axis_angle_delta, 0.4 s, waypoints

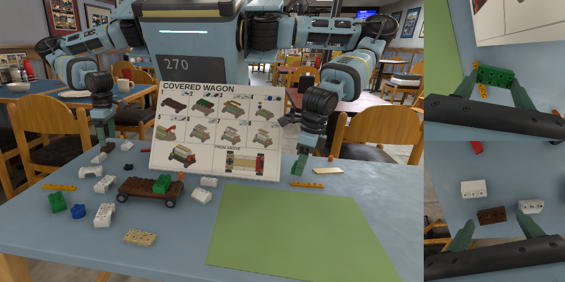R 278 -260 51, 0 1 -100, 95 32 0, 82. L 241 426 45, 0 -9 -100, -99 15 -1, 63. Base. Camera 982 383 401, -88 -29 -37, -32 95 2

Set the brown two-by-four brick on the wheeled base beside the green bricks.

right position: 0.1 0.0 0.0
left position: 7.1 -8.1 2.4; rotation: 0.02 0.00 -1.00 39.6; gripper: 5.1
base: 0.0 0.0 0.0
